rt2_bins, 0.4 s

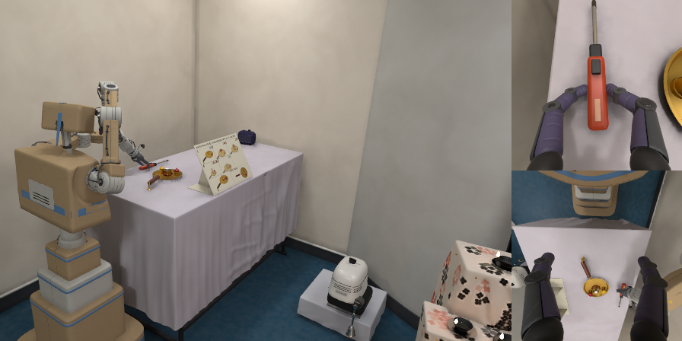R 282 34 1251, 0 0 -100, 0 100 0, 126, tips 0 -74 146, 0 74 147. L 699 240 930, 67 1 -75, 1 -100 0, 23, tips 0 20 145, 0 -19 146. Base. Camera -935 -1582 1765, 81 49 -33, 53 -84 6

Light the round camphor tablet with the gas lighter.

0 132 128 124 133 129 124 30 128 138 128 128 118 128 128 128 155 128 128 128 238 128 128 128 128 128 128 128 128 128
